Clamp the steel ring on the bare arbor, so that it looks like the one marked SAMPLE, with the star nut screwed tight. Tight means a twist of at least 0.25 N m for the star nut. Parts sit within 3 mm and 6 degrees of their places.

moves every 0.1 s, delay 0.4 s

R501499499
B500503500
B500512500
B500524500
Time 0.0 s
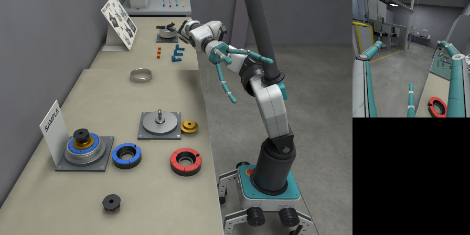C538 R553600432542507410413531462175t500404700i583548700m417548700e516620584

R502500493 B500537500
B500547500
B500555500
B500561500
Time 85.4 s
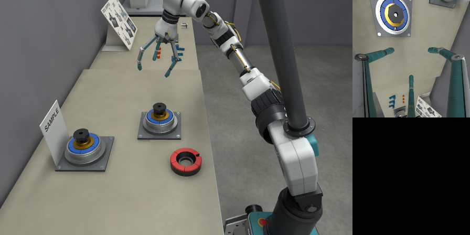C538 R477621487468594510417467544109t500439699i553530700m448531699e553606532

hold
hold
hold
hold
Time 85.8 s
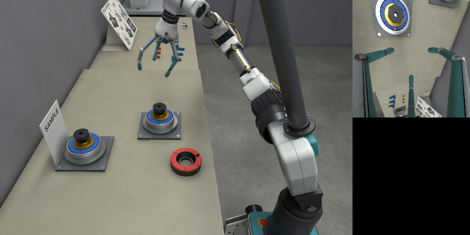C538 R477621487468594510417467544109t500439699i553530700m448531699e553605532

done
